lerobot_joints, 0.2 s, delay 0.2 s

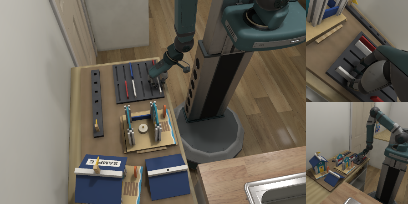R joints 89 50 135 -37 2, 81 -388 905, 2 9 -100, -2 -100 -9, 3, tips 15 37 124, 21 55 125, 4 55 126. Torso joints 807. Base. Camera 716 -543 1741, -54 11 -83, 19 98 1
{"j1.pos": 89.4, "j2.pos": 50.3, "j3.pos": 134.6, "j4.pos": -36.9, "j5.pos": 2.2, "grip.pos": 3, "thumb_x.pos": 15.3, "thumb_y.pos": 37.1, "thumb_z.pos": 124.4, "index_x.pos": 20.9, "index_y.pos": 55.3, "index_z.pos": 125.2, "middle_x.pos": 4.1, "middle_y.pos": 55.1, "middle_z.pos": 125.6, "t1.pos": 806.8, "forward.pos": 0.0, "left.pos": 0.0, "turn_left.pos": 0.0}

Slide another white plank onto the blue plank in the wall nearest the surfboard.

{"j1.pos": 89.3, "j2.pos": 47.5, "j3.pos": 135.7, "j4.pos": -35.5, "j5.pos": 2.9, "grip.pos": 0, "thumb_x.pos": 15.4, "thumb_y.pos": 41.2, "thumb_z.pos": 123.3, "index_x.pos": 20.7, "index_y.pos": 53.4, "index_z.pos": 124.3, "middle_x.pos": 4.1, "middle_y.pos": 53.0, "middle_z.pos": 124.7, "t1.pos": 806.9, "forward.pos": 0.0, "left.pos": 0.0, "turn_left.pos": 0.0}
